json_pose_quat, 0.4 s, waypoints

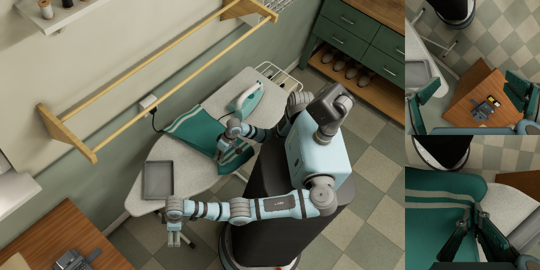R 331 -189 941, 20 16 -97, 67 70 25, 3. L 552 212 1086, 0 0 -100, 0 100 0, 120. Camera 568 732 2571, -8 -54 -84, -100 4 7
{"right": {"position": [0.331, -0.189, 0.941], "rotation": [0.063, 0.371, 0.920, 0.111], "gripper": 0.003}, "left": {"position": [0.552, 0.212, 1.086], "rotation": [0.001, 0.000, -1.000, 0.001], "gripper": 0.120}}

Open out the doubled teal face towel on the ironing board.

{"right": {"position": [0.290, -0.220, 0.990], "rotation": [0.111, 0.361, 0.918, 0.119], "gripper": 0.000}, "left": {"rotation": [0.000, 0.000, -1.000, 0.000]}}
